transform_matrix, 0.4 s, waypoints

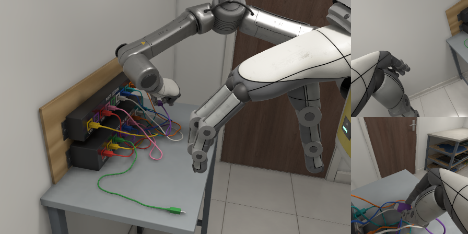R 653 -266 146, 27 -50 -82, -87 -48 0, 6, tips 16 34 134, 17 64 136, 7 49 68, -11 47 60. L 463 404 396, 0 0 -100, -100 0 0, 104, tips 9 10 133, 25 -112 135, 6 -113 135, -11 -113 131. Base. Camera 535 696 585, 6 -89 -46, -100 -8 4
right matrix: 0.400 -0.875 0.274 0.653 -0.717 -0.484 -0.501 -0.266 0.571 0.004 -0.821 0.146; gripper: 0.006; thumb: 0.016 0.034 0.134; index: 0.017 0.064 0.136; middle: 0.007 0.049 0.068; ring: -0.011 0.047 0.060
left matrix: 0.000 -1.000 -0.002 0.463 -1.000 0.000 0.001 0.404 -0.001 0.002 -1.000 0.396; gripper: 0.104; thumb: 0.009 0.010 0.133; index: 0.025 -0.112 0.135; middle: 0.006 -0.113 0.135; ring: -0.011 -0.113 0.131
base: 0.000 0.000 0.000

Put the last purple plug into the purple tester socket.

right matrix: 0.593 -0.693 0.410 0.692 -0.568 -0.721 -0.397 -0.210 0.571 0.003 -0.821 0.160; gripper: 0.000; thumb: 0.017 0.050 0.129; index: 0.019 0.049 0.131; middle: 0.007 0.049 0.067
left matrix: 0.000 -1.000 -0.001 0.463 -1.000 0.000 0.000 0.403 0.000 0.001 -1.000 0.396
